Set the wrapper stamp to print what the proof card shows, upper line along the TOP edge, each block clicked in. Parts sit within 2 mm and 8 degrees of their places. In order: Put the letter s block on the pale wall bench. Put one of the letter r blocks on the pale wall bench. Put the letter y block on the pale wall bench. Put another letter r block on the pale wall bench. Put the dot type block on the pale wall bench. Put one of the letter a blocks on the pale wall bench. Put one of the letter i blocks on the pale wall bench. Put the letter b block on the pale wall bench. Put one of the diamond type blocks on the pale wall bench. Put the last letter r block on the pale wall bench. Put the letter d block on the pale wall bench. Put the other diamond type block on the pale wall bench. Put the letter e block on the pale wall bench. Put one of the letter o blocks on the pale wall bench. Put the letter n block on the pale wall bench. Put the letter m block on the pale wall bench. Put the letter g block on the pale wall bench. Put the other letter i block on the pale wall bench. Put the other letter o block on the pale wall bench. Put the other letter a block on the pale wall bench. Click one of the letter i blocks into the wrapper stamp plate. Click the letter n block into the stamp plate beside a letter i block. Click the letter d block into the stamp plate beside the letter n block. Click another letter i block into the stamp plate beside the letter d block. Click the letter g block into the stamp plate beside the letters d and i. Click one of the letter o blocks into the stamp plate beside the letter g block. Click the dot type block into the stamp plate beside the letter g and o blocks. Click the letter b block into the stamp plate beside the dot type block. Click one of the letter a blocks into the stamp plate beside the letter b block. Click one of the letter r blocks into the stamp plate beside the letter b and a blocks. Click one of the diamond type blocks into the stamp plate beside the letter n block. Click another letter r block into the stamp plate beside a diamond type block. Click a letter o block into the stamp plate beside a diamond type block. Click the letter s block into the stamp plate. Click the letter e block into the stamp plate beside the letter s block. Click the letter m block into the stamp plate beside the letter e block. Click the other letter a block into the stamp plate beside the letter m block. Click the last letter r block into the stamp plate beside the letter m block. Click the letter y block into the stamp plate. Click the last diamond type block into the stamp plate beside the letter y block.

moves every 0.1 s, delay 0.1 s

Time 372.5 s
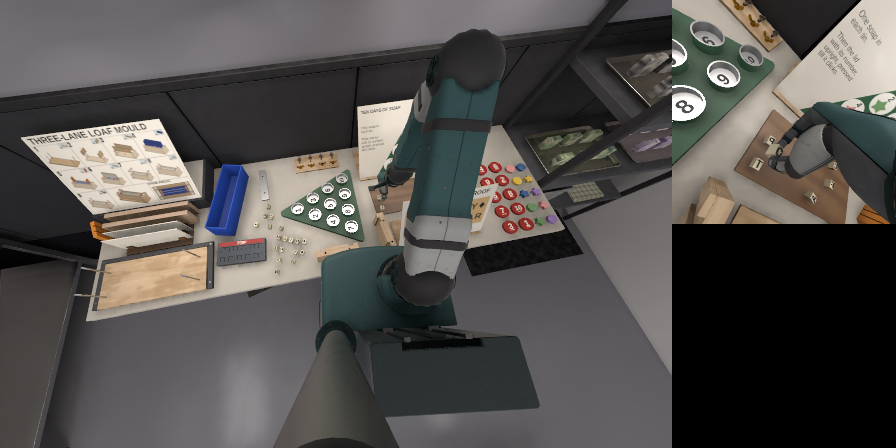C568 R542701361509595470489531594006t515531624i516560625m507544563e544555332 E497568

R444497488497499505500
R443497487496499505500
R442497487496499504500
R443497487496499504500
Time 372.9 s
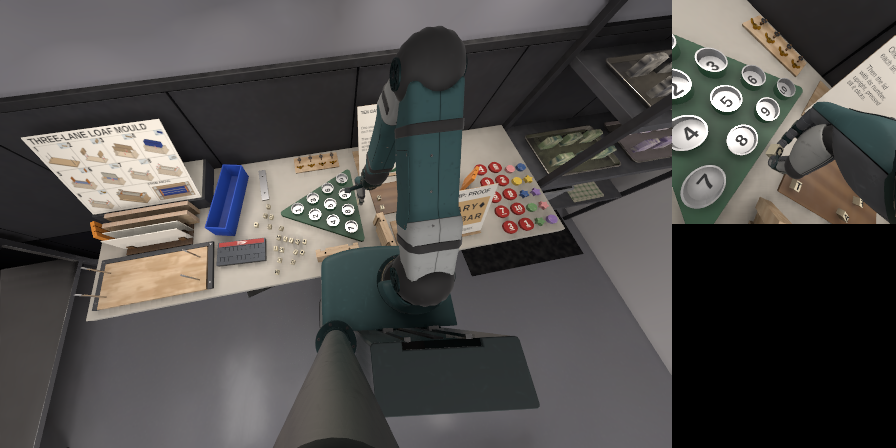C568 R516699355503593464484536592006t515531624i516560625m507545562e529554329 E497568

R443497487496499504500
R442497487496499503500
R442497487496500503500
R442498487496501502500
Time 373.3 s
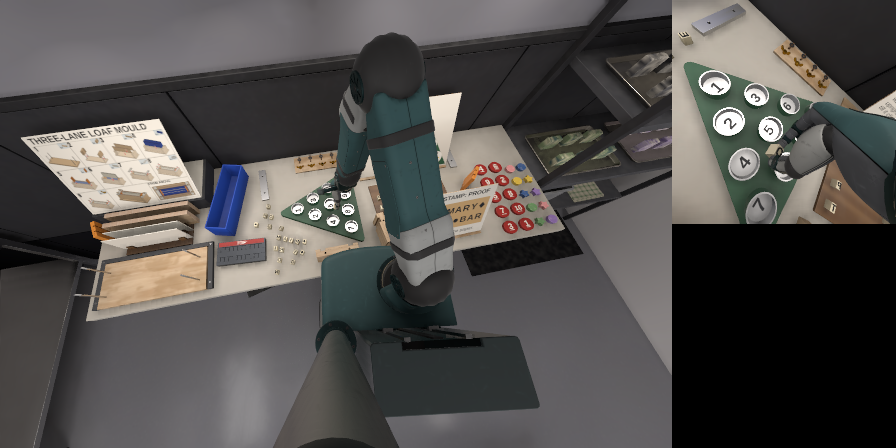C568 R492698349499591458482541590006t515531624i516560625m507545562e515554324 E497568

R442499487495501502500
R443499487495502501500
R443500487495503501500
R444502487496503500500
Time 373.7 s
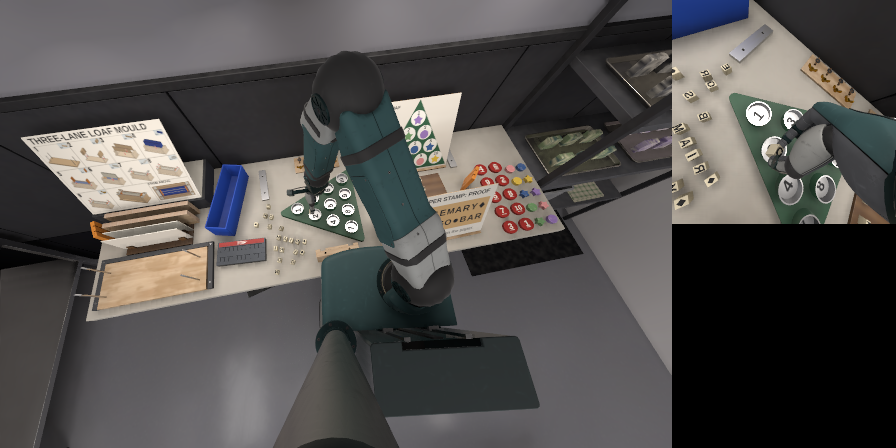C568 R468697343497587452485547587006t515531624i516560625m507545562e502556319 E497568

R445505487495504500500
R446509488495506499500
R448515489495507498500
R456520491496507498500
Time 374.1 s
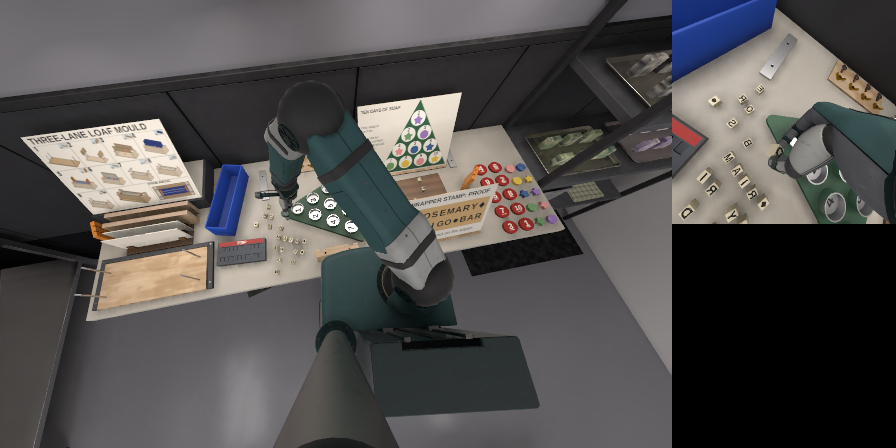C568 R445703338495584445493554584006t515531624i516560625m507545562e489565315 E497568

R468525494497505498500
R481526497499503499500
R493523499500502500500
R499518500
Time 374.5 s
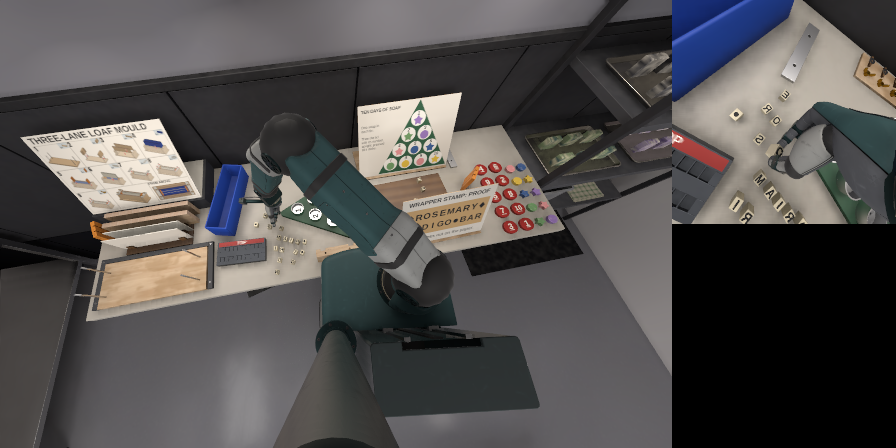C568 R438713336494582443498557582006t515531624i516560625m507545562e481577315 E497568

R500514500
R501510500
R500507501
R500505501
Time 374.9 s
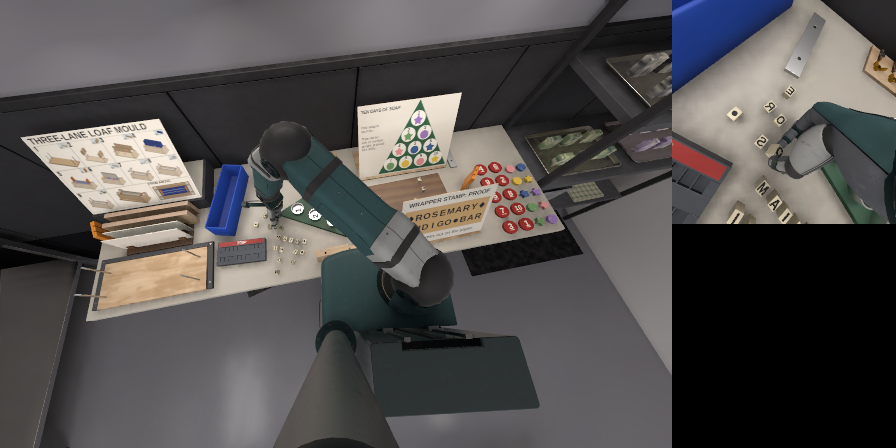C568 R438717336494582444498556583006t515531624i516560625m507545562e480580316 E497568

hold
hold
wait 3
Rt501505499i501495499
Rt500499500i500499500
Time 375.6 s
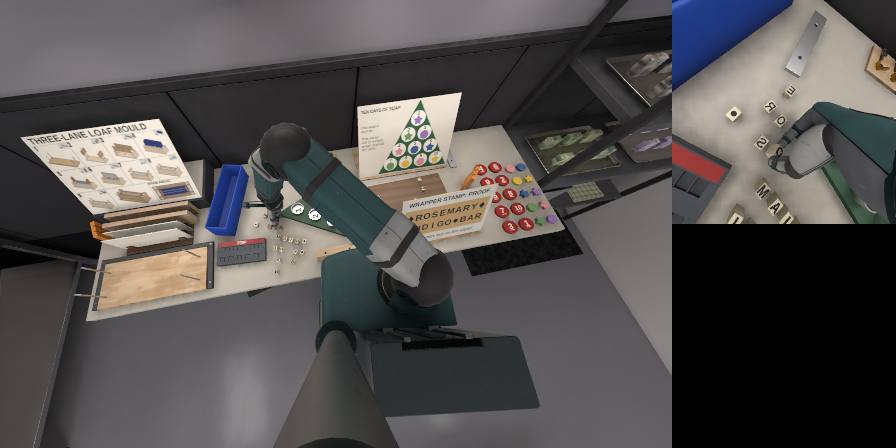C568 R438718336494582444498556583007t515531624i516561626m507545562e480581316 E497568

Rt500498500i500502500
Rt500496500i500504500
Rt500492500i500510500m500500502
Rm500499507
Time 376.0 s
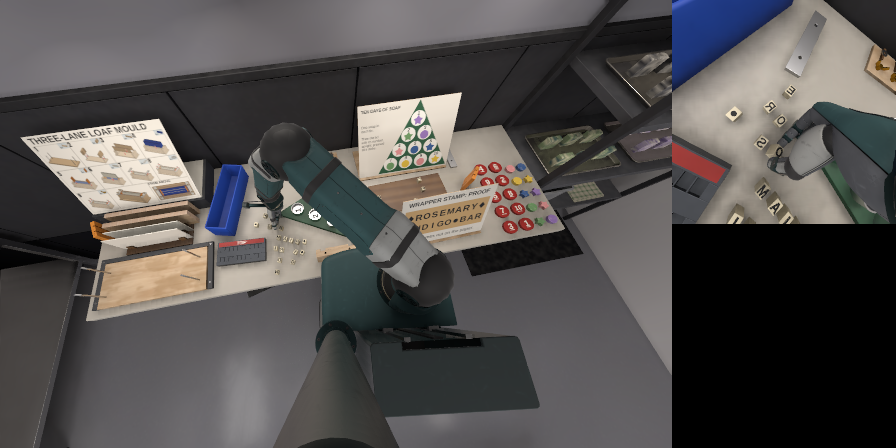C568 R438717336494582444498556583015t515525624i516566625m507545563e480581316 E497568

Rt500496500m500499506
Ri499506500m500500506
Ri499506500m500500506
Ri499506500m500500502
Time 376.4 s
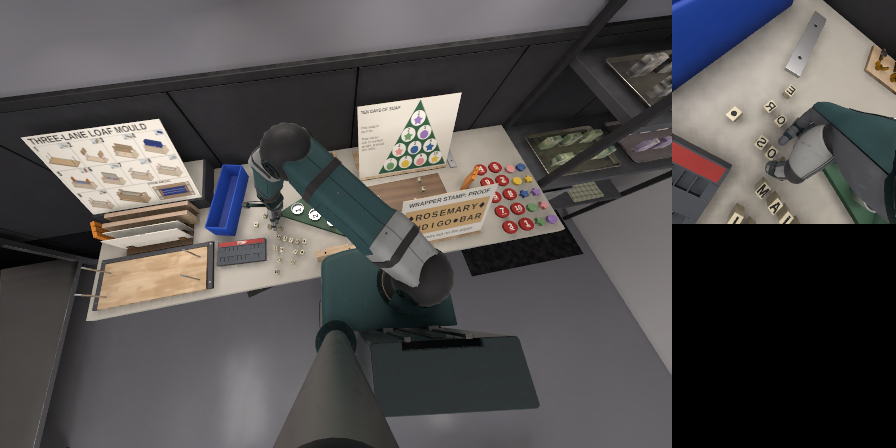C568 R438717336494582444498556583019t515523624i516568625m507544570e480581316 E497568

R501495500i499507501m500500502
R501484500m500500502
R504473500499503499500i499502500
R512467501498508498500i500498500
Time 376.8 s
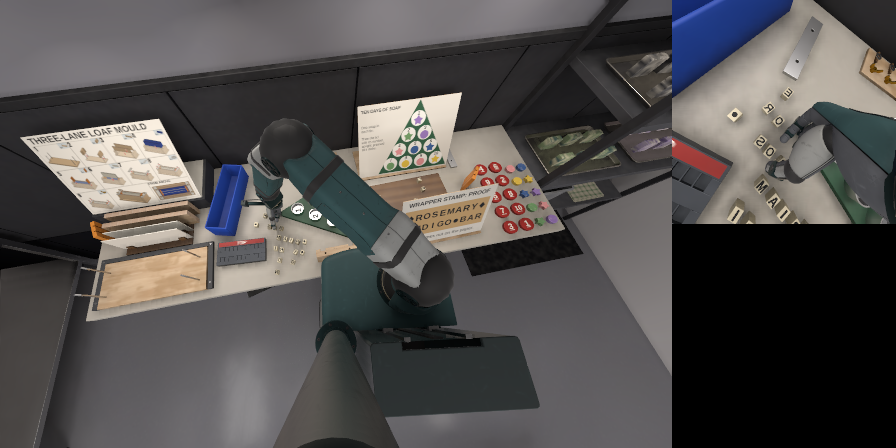C568 R439709336492582443501557582021t515523624i515574625m507544574e482575315 E497568

R522468502497515497500i500497500
R530474504496520496500
R535480506495524495500i500498500
R538485508494526494500
